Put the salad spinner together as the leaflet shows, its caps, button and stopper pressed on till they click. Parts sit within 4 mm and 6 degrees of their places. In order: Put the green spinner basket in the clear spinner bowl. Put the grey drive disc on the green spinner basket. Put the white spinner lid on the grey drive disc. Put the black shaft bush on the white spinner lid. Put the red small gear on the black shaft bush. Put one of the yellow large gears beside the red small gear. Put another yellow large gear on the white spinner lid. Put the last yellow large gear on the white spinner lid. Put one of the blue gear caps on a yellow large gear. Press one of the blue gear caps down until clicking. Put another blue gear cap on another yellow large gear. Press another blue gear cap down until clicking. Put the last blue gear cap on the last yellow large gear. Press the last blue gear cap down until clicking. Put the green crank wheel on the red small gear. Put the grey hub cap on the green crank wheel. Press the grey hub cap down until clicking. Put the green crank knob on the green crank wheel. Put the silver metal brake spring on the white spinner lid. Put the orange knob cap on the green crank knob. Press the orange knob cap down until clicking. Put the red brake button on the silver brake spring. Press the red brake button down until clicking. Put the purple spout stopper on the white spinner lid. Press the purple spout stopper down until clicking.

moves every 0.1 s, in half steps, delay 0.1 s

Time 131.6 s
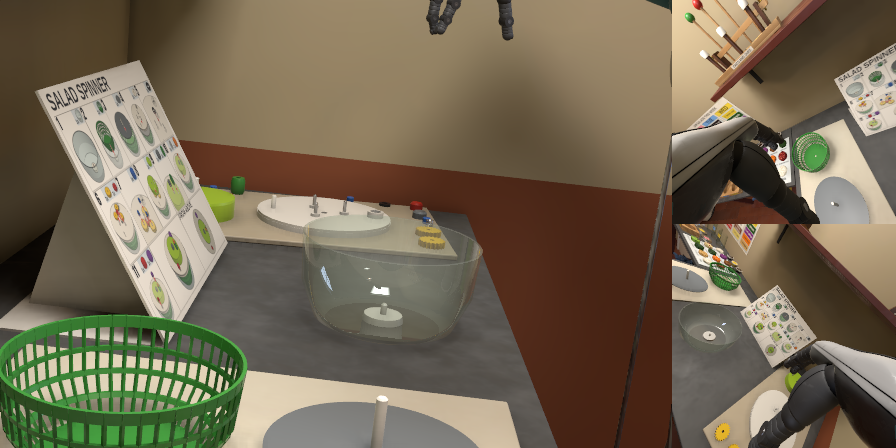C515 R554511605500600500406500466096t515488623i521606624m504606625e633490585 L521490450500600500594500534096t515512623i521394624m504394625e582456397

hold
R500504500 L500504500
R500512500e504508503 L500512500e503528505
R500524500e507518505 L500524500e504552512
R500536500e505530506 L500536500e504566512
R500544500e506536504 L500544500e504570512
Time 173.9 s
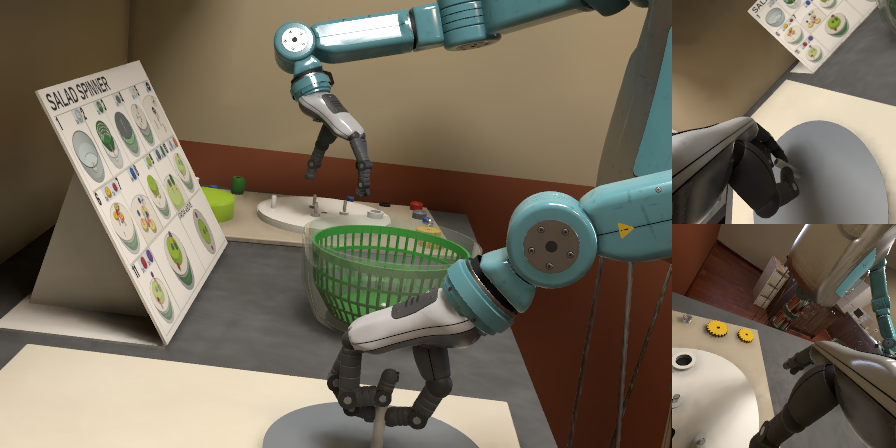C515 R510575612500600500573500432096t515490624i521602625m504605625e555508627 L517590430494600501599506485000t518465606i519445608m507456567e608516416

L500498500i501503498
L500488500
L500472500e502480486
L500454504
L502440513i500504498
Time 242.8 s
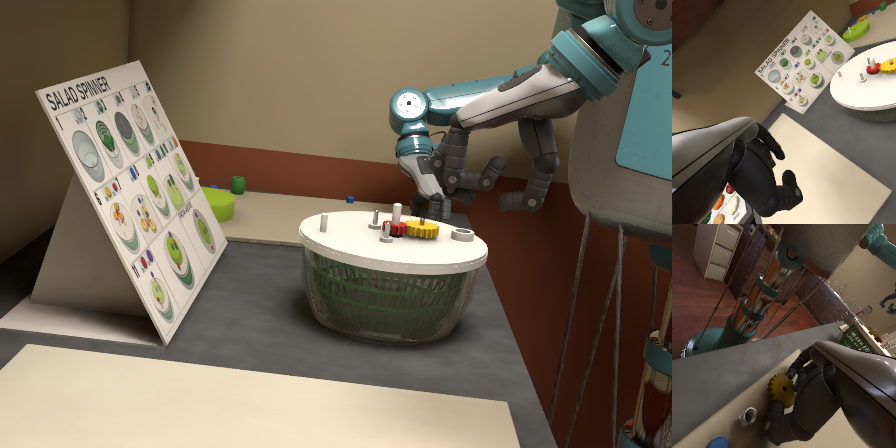C515 R551599629500600500532500405021t517521607i517571608m506544574e605528651 L537546449500600500597500476010t518471607i518435608m507456574e631497437

Rt500504499i501496498m500500497
hold
Rt501506499i501494499m500500497
Rm500500497
Rm500500497
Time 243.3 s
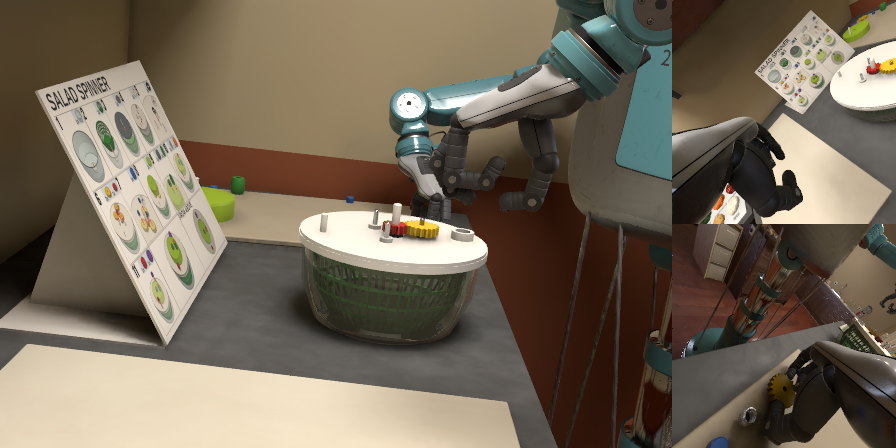C515 R551599629500600500532500405020t517522606i518570607m506544571e605528651 L537546449500600500597500476010t518471607i518435608m507456574e631497437

Ri501493498m500500497
Rm500500497
hold
Rm500500497
R500498500
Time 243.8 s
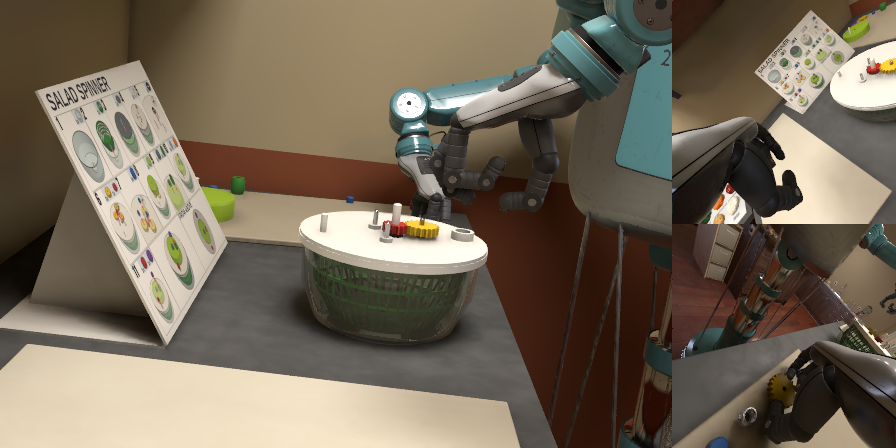C515 R551599629500600500532500405020t517522607i517570608m506544566e605528651 L537546449500600500597500476010t518471607i518435608m507456574e631497437

R498488496
R497476490m500501498
R491466473
R487460455
R478454433500506500500
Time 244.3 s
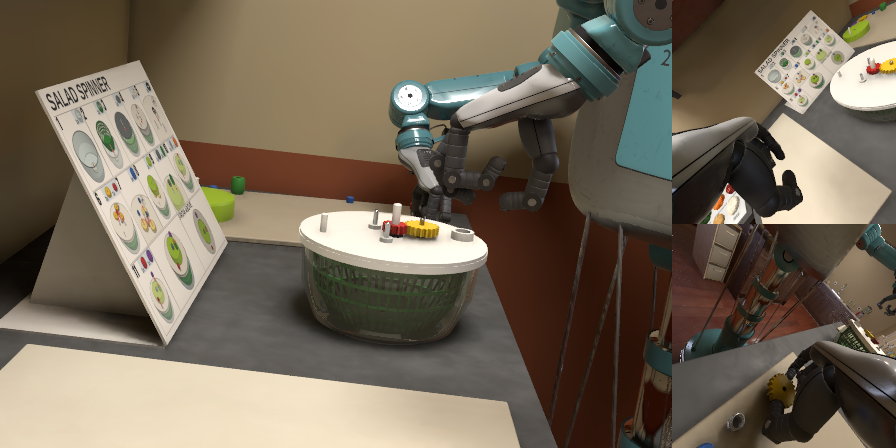C515 R550596627500600500532500405020t517522607i517570608m506545563e605527651 L537546449500600500597500476010t518471607i518435608m507456574e631497437

R473448415500512500500
R470448405500514500500
R469450402498516501500
R466452401497518499500
R467454403499518498500
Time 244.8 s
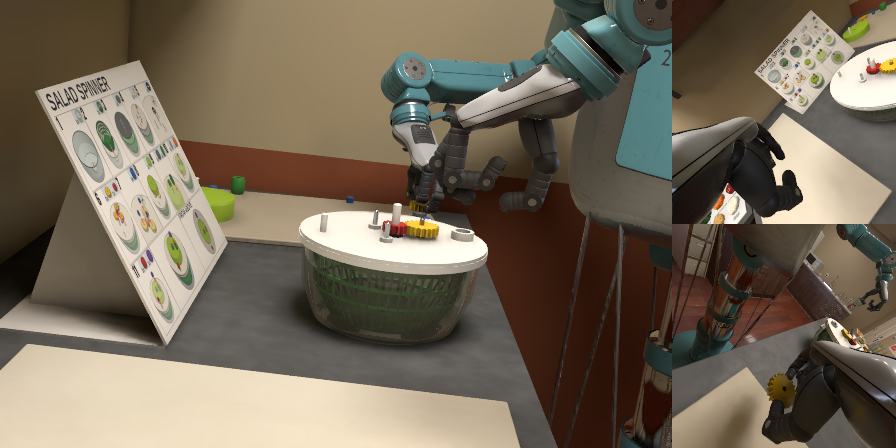C515 R543582605500600501523501403020t517522607i517570608m506545562e600530650 L537546449500600500597500476010t518471607i518435608m507456574e631497437

R469456402500518500500e446530473
R468458400498518501500
R467458398498518501500
R467460398497520499500
R468460400497520499500
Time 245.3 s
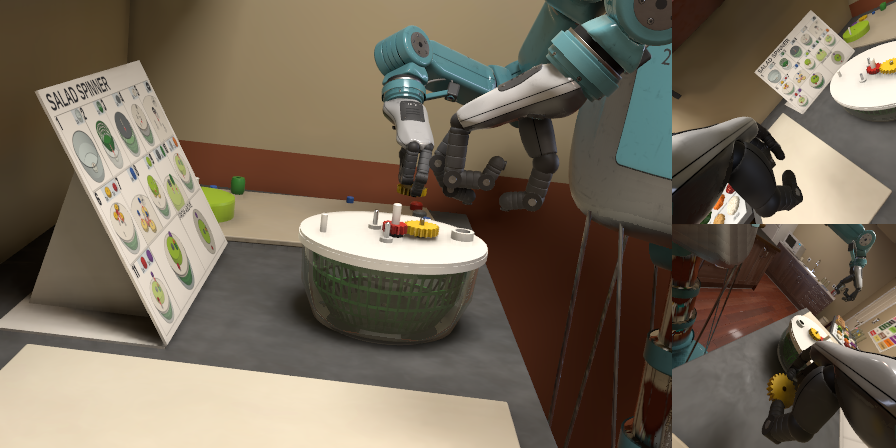C515 R535571579500600501508501400020t517522607i517570608m506545562e585537643 L537545449500600500597500476010t518471607i518435608m507456574e631497438

R468462400498520501500e422526443
R469466397500518500500e420524430
R467470394500518500500e423520422
R465476394498518501500e430516414
R466482396498518501500e444516410
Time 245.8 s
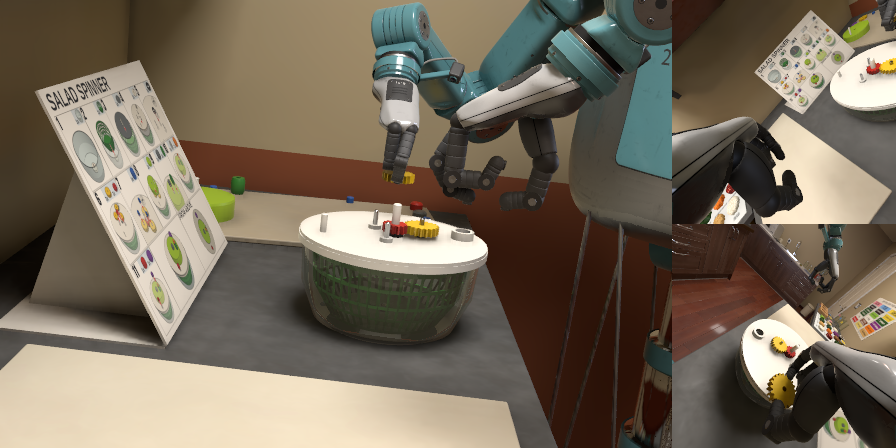C515 R526562552500600501490501400020t517522607i517570608m506545562e564543627 L537545449500600500597500476010t518471607i518435608m507456574e631497438

R473498411498518501500
R478514428498516501500
R487526457497516499500
R493526481498514501500
R499518494498508501500
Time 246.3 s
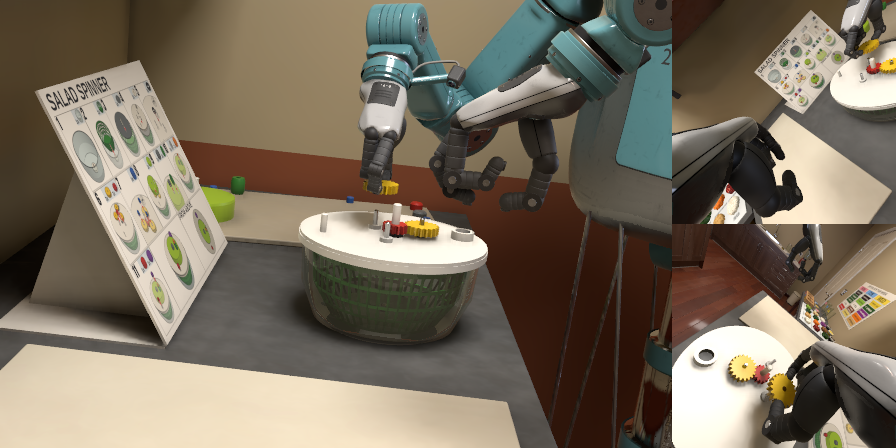C515 R519562531500600500475501403020t517522607i517570608m506545562e555546609 L537546448500600500597500476010t518471607i518435608m507456574e631497438

R499508498500504500500t499505498
R500502500
hold
hold
R501502502
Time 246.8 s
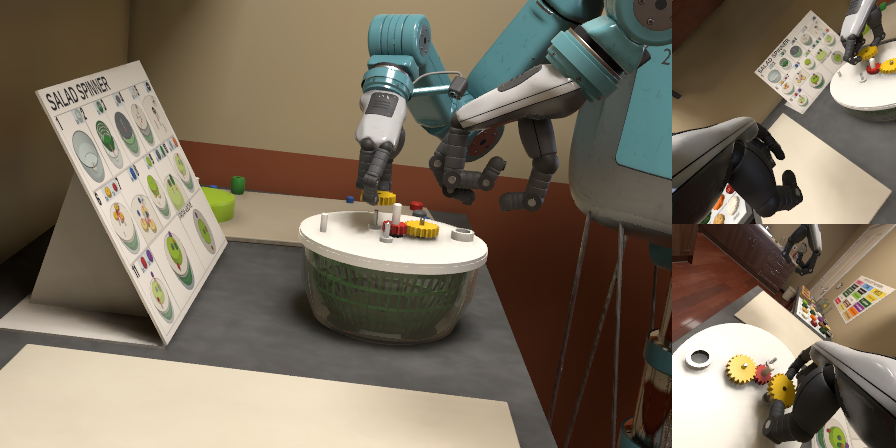C515 R519565530500600500471501404020t517522607i517570608m506545562e557547609 L537546449500600500597500476010t518471607i518435608m507456574e631497438

R500504500498498501500
R500506500
R498508501498498501500
R498510501500498500500
R500510500
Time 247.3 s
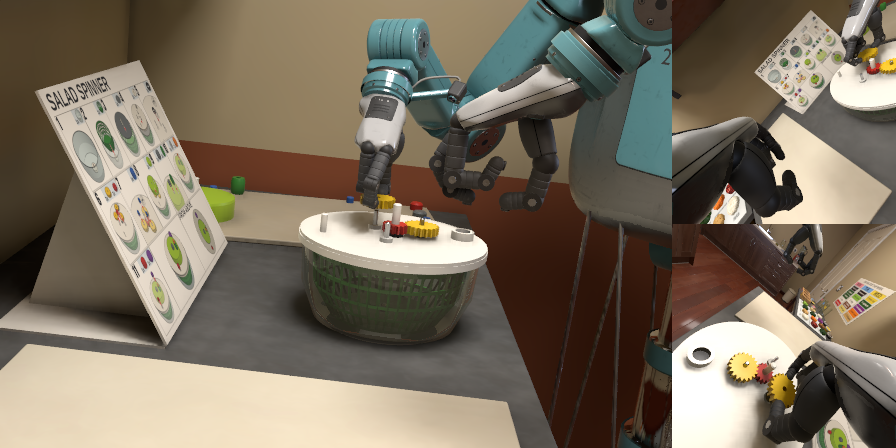C515 R519566531500600499472499404020t517522607i517570608m506545562e558548610 L537546449500600500597500476010t518471607i518435608m507456574e631497438

R500510500
R500512500
R500512500
R500510500
R500510500
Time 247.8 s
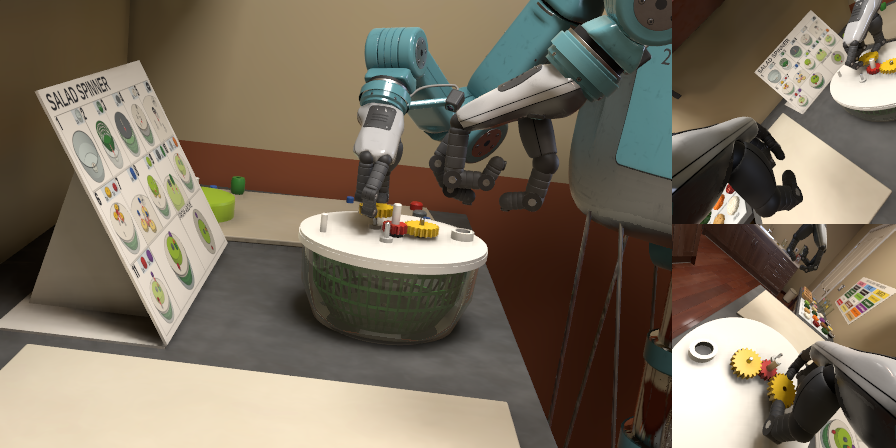C515 R519569531500600500473500404020t517522607i517570608m506545562e559548610 L537546449500600500597500476010t518471607i518435608m507456574e631497438

R500510500
R500510500
R500510500
R500510500
hold
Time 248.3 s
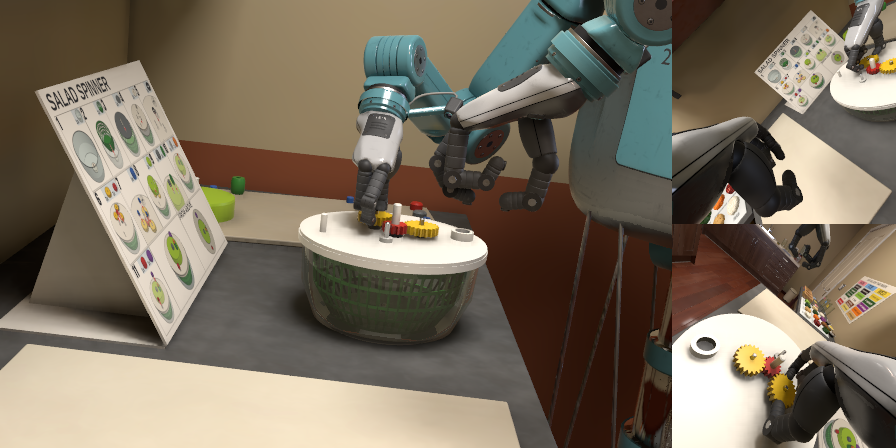C515 R519571531500600500473500404020t517522607i517570608m506545562e560548610 L537546449500600500597500476010t518471607i518435608m507456574e631497438

hold
hold
Rt500503499i500496499
R500502500t501500500i500499500
Rt500499500i500501500
Rt499498500i500502500
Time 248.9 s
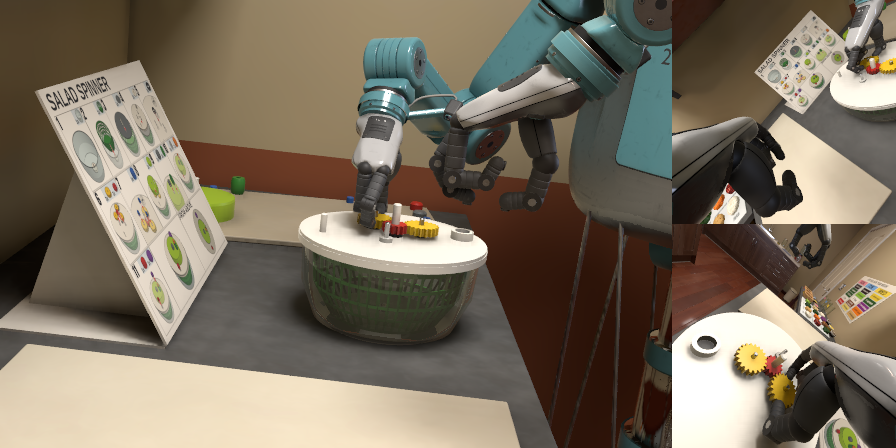C515 R519572531500600500473500404020t517522607i517570608m506545562e560548611 L537546449500600500597500476010t518471607i518435608m507456574e631497438

Rt499497500i500502500
R500498500t499497500i500503500
R499488503t499495500i499506499m500499504
R497474508t500497500i499504499m500499506
R487466524m500500506
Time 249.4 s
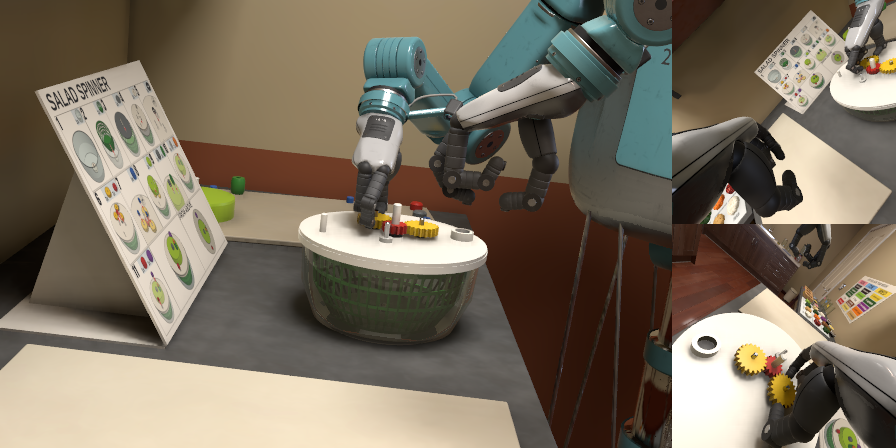C515 R519572531500600500473500404026t516519607i517574608m506545563e560548611 L537546449500600500597500476010t518471607i518435608m507456574e631497438

R476460541m500500506
R464456563m500500506e483478538
R455454581e485474546
R450456592e486470552
R448458593e488466551
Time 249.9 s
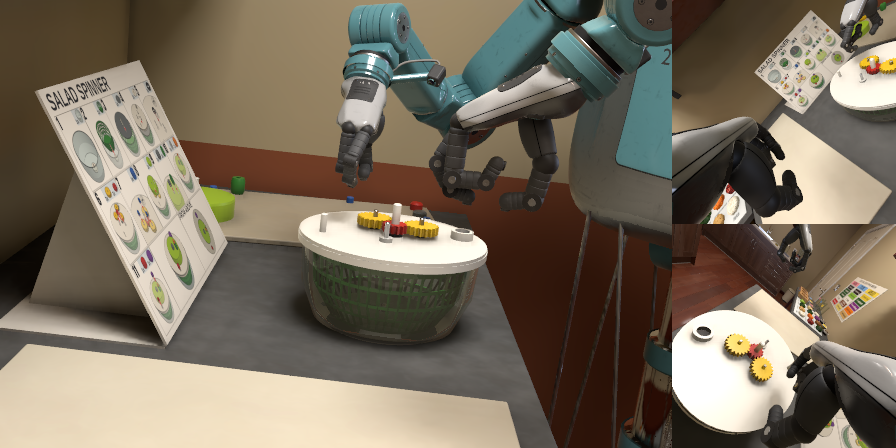C515 R512561543500600499473499404029t516516607i516577607m506544573e556543618 L537546449500600500597500476010t518471607i518435608m507456574e631497438

R448460593e489466546
R448460593e489466541
R447462596e487468536
R448464593
R458470577
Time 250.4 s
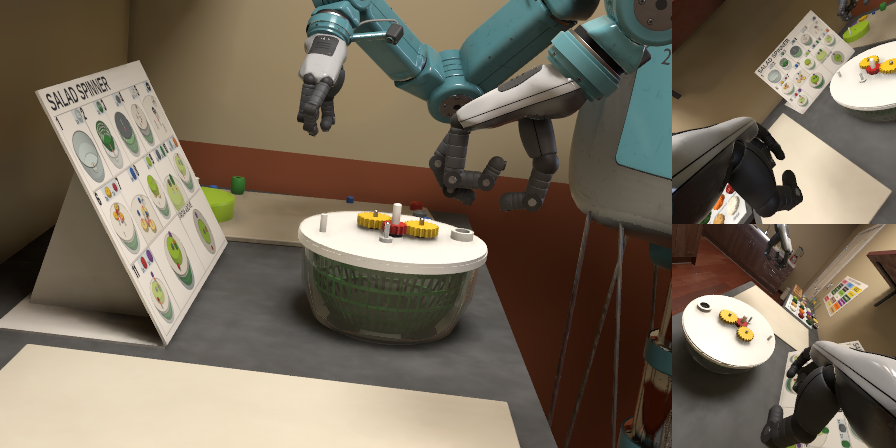C515 R498550568500600499473499404029t516516607i516577607m506544574e553535630 L537546449500600500597500476010t518471607i518435608m507456574e631497438

R470478555
R483490529
R494498510
hold
hold
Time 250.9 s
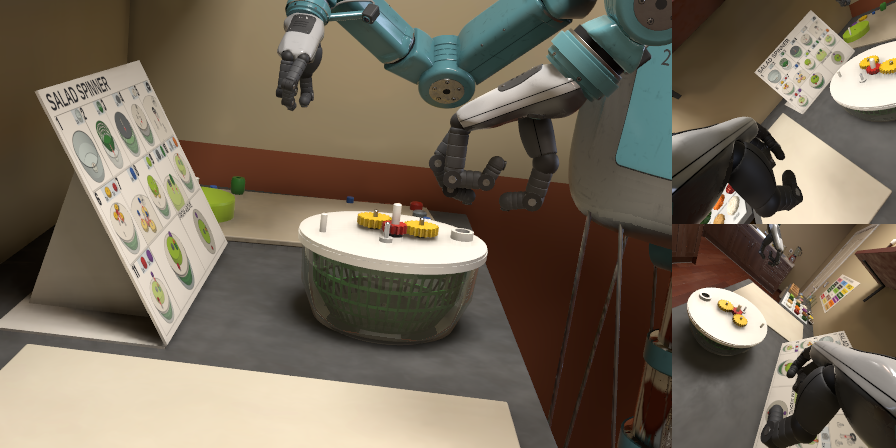C515 R492545580500600499473499404029t516516607i516577607m506544574e551530633 L537546448500600500597500476010t518471607i518435608m507456574e631497437

R500504500 L500504500
R500514500e500508504 L500514500e499532503
R500528500e500520509 L500528500e498558505
R499542498e500532509 L500544500e498572505
R499550498e502538508 L497552499e498574505
R500554500e504542507 L500556500e497574504
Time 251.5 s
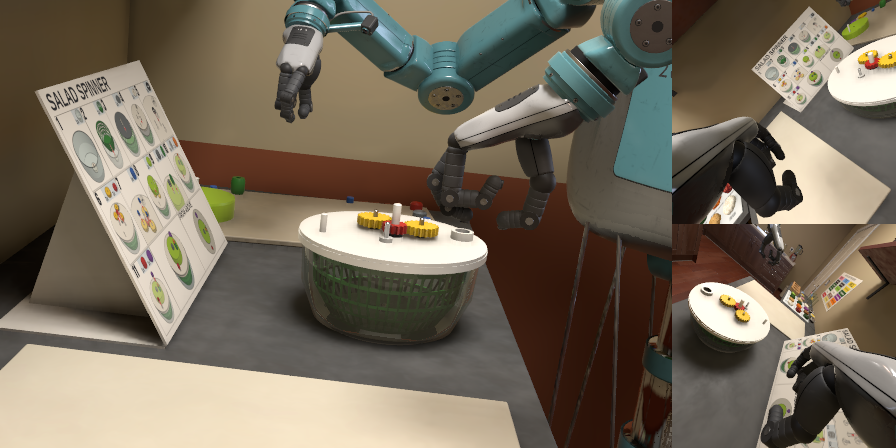C515 R491551580500600500473500404029t516516607i516577607m506544574e551534635 L537551449500600500597500476010t518471607i518435608m507456574e631507438

R500548500e501542506 L500548500e498566501
R500546500e499542503 L500546500e497562499
R500544500e499542503 L500544500e497560499
R500544500e499540503 L500544500e497558499
R500542500e499538503 L500540500e497556499
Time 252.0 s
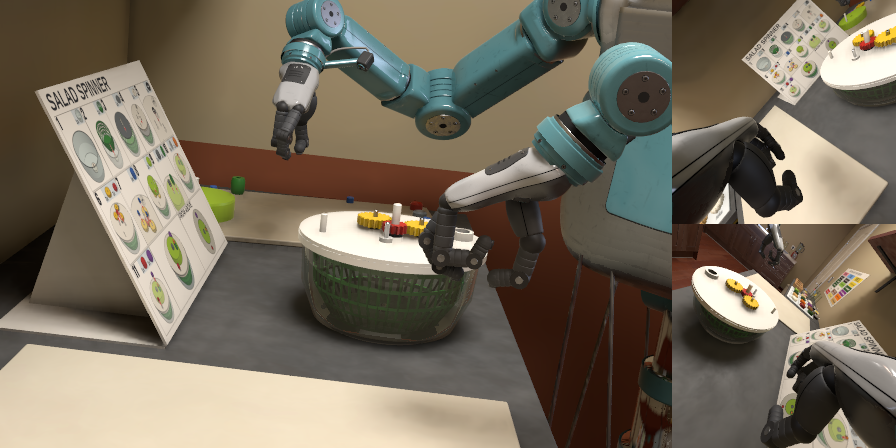C515 R491563580500600500473500404029t516516607i516577607m506544574e551545636 L537563448500600500597500475010t518471607i518435608m507456574e631525439

R500540500e498538501 L500540500e496554497
R500540500e498540501 L500542500e496556497
R500542500e498540501 L500542500e496558497
R500540500e499540503 L500540500e496560500
R500532500e496538502 L500530500e495556498
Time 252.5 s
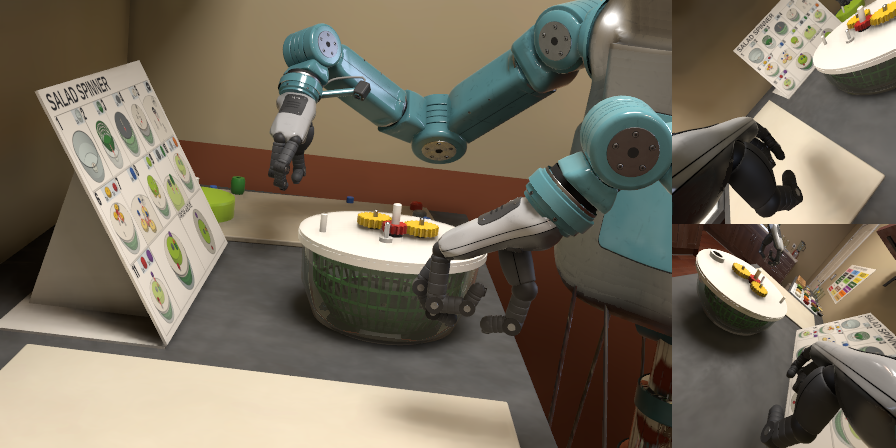C515 R491575580500600500473500404029t516516607i516577607m506544574e551555637 L537575448500600500597500475010t518471607i518435608m507456574e630540438

R500520500e496526502 L501518502e496544500
Le496524502
hold
R503500501
hold
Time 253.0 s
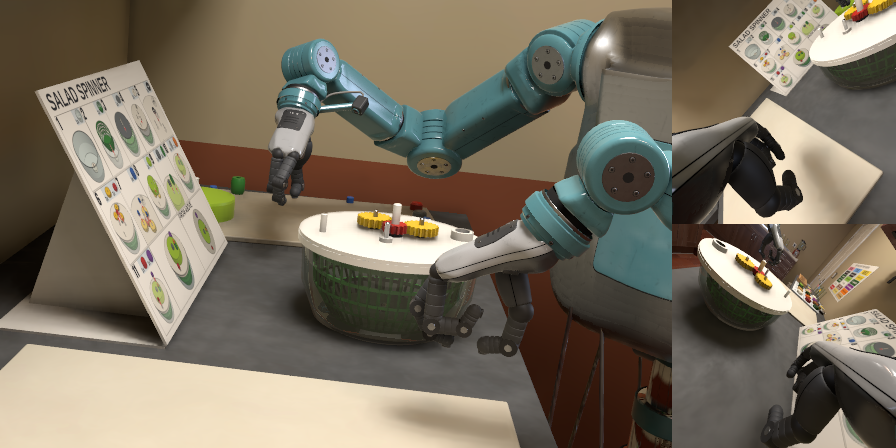C515 R491579580500600500473500404029t516516607i516577607m506544574e550561637 L537579449499600500597500476010t518471607i518435608m507456574e629549438

R500502500
Rt500499500i500501500
R493500513503510501500
R484498526504520503500 L500500500
R473496545504528504500
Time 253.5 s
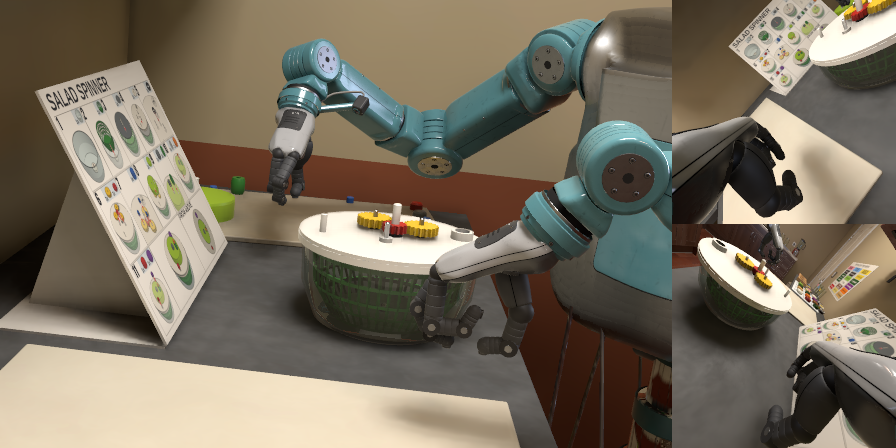C515 R491579581500600500470500404030t516516607i516578607m506544574e551561637 L537580449500600500597500475010t518471607i518435608m507456574e629549438

R464494563506530504500
R459492574506532504500
R456492578506534504500
R454494579507534505500
R452494578509536504500
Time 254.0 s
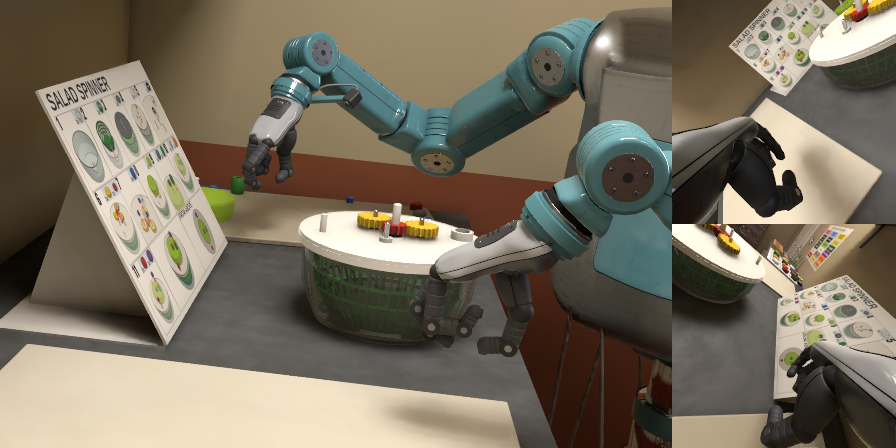C515 R482578597497600505446503416030t516516607i516578607m506544574e553560640 L537579449500600500597500475010t518471607i518435608m507456574e629549438

R454494579509536504500
R454494579509536504500
R454496579509536504500
R454496577507538505500
R454498577507538505500
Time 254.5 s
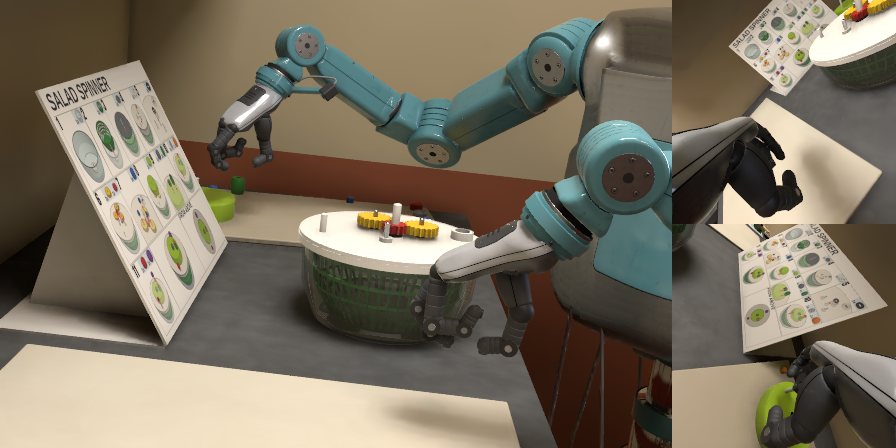C515 R470576618497599513422506438030t516516607i516578607m506544574e551556641 L537579449500600500597500475010t518471607i518435608m507456574e629549438

R454500579509536504500
R453500580509536504500
R452502578507536505500
R452504578507536505500
R454508577509536504500
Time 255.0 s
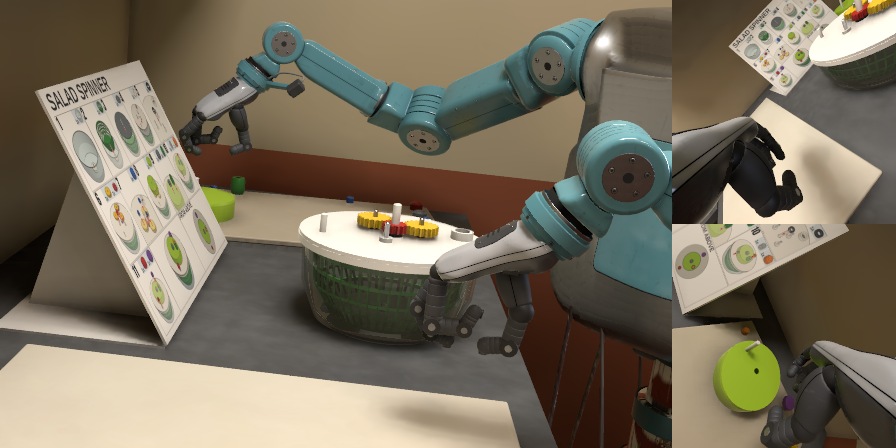C515 R459576637499598519407506464030t516516607i516578607m506544574e547551642 L537579449500600500597500475010t518471607i518435608m507456574e629549438

R454512577509536504500
R453520575507534505500
R458530568507532505500
R466538557507532505500
R476538537507530505500
